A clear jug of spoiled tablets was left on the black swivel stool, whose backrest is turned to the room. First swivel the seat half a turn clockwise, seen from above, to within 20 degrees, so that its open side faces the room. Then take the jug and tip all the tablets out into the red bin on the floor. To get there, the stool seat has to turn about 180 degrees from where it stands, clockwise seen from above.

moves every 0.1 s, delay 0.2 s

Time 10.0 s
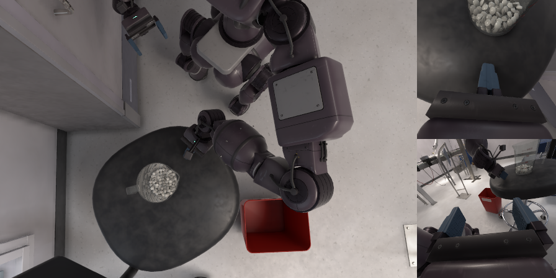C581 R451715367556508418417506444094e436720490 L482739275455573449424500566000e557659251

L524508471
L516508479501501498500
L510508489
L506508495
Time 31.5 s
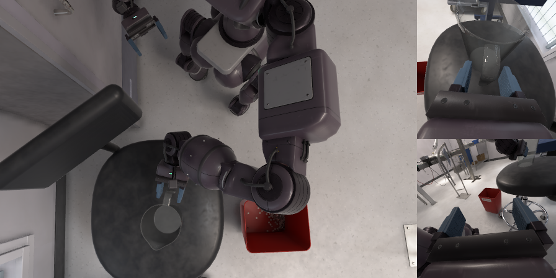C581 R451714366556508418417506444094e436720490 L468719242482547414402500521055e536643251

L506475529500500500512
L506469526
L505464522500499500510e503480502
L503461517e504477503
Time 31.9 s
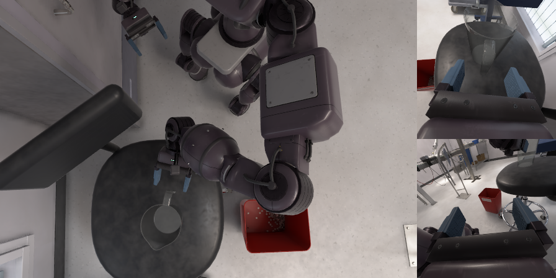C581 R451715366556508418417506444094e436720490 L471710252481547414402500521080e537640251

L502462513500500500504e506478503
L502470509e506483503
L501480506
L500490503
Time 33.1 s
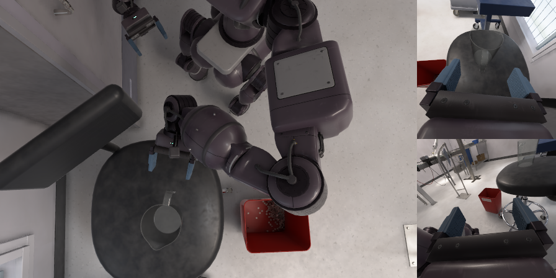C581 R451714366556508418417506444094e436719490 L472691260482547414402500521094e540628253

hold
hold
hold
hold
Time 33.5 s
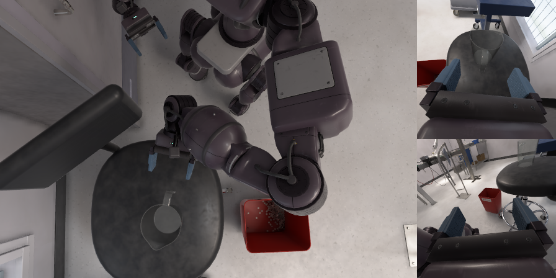C581 R451714367556508418417506444094e436719490 L472691260482547414402500521094e540628253

hold
hold
hold
hold
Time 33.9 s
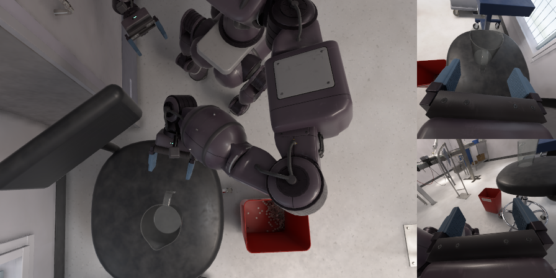C581 R451714367556508418417506444094e436719490 L472691260482547414402500521094e540628253

done
